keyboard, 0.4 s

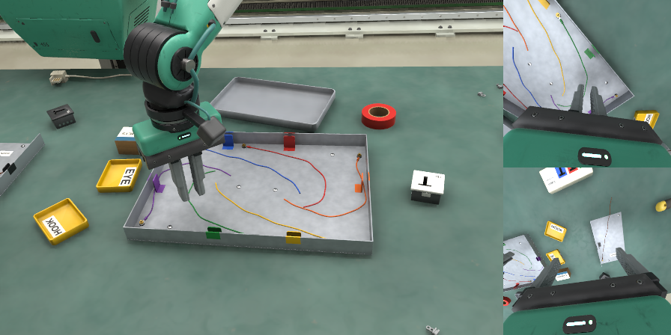R -450 271 576, 0 100 0, -97 0 25, 110. L -127 437 521, 0 100 -1, -89 0 -46, 14. Camera 490, -5 61 79, 100 8 0

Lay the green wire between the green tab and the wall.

L> f13 w1
